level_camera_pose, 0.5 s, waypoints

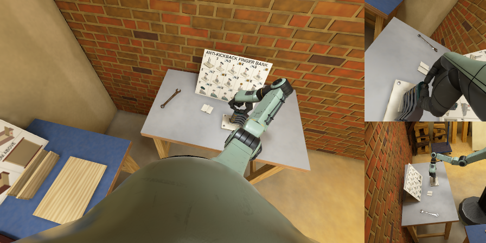R 317 729 533, 0 100 0, -84 0 55, 4, tips 22 39 129, 24 72 131, 8 52 89, -13 49 79. Base. Camera 1709, 0 85 53, 100 0 0
R579682383500600500416500555004t500500500i500500500m500500500r500500500 B500500500

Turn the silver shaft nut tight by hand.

R580682383500600499469501595000t502509495i502490494m500500494r500500495
